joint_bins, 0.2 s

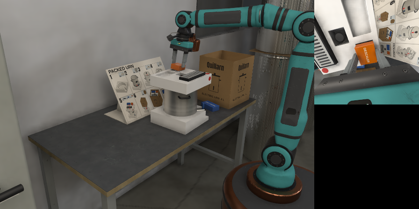R joints -5 -7 102 5 79 98, 606 63 288, 10 9 -99, 99 -7 9, 51. Base. Camera -159 1285 646, 55 -74 -38, -80 -59 0

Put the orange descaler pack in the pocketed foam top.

126 130 128 124 130 130 95 128 128 128
